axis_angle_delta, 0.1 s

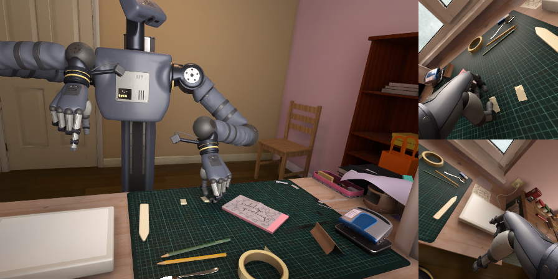R 472 -80 186, -7 0 -100, 100 3 -7, 70, tips 15 -12 123, 15 102 125, 6 43 75, -10 40 66, -21 39 59. L 471 272 11, -3 -1 -100, -95 -32 3, 13, tips 17 -27 107, 18 -67 108, 7 -44 74, -10 -40 65, -22 -40 58. Camera 1128 141 384, -95 17 -27, 15 99 9

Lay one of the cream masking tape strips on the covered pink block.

right position: 0.0 0.0 0.0; gripper: 7.0; thumb: 0.0 0.0 0.0; index: 0.0 0.3 -0.1; middle: 0.0 0.1 0.0; ring: 0.0 0.0 0.0; little: 0.0 0.0 0.0
left position: 0.2 0.1 -1.0; rotation: 0.17 -0.98 0.10 0.1; gripper: 1.2; thumb: 0.0 -0.1 0.0; index: -0.1 0.0 0.0; middle: 0.0 0.0 0.0; ring: 0.0 -0.1 0.0; little: 0.0 0.0 0.0
